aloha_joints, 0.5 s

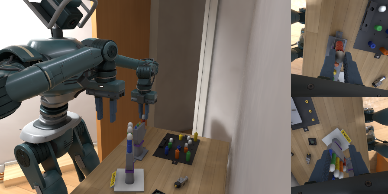R joints 94 50 -76 123 -78 103 -16, 359 -179 302, 0 0 -100, -100 -1 0, 35. L joints 69 46 -74 126 78 -99 -12, 350 154 172, 0 0 -100, 100 2 0, 17. Torso joints 441. Base. Camera 721 -747 596, -36 88 -32, 92 38 3
[1.205, 0.803, -1.300, 2.203, 1.363, -1.723, -0.202, 0.15, 1.643, 0.872, -1.319, 2.140, -1.360, 1.804, -0.279, 0.32, 0.441, 0.000, 0.000, 0.000]

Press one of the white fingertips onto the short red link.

[1.176, 0.807, -1.321, 2.196, 1.325, -1.695, -0.213, 0.00, 1.643, 0.868, -1.320, 2.133, -1.360, 1.806, -0.283, 0.32, 0.440, 0.000, 0.000, 0.000]
